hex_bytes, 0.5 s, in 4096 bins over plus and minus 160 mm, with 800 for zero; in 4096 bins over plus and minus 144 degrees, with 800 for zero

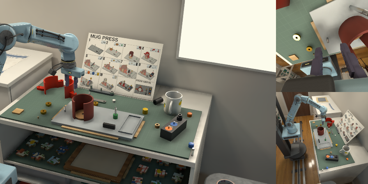R -284 754 1502, -2 100 -3, 90 1 -43, 35. Base. Camera 1762, 2 46 89, 100 -5 0

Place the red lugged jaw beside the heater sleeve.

9853A68857DB7D2610838800800800
